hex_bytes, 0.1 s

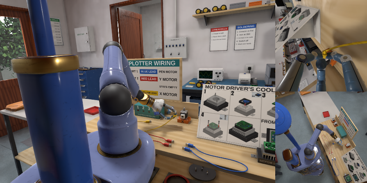R 203 398 995, 87 49 -8, -29 64 71, 12, tips 0 -3 140, 10 17 144, 18 -10 95. Base. Camera 485, -1 24 97, 100 6 0

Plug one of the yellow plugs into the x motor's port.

7F07C287D89672E71CEFA800800800800800800800800800800800800
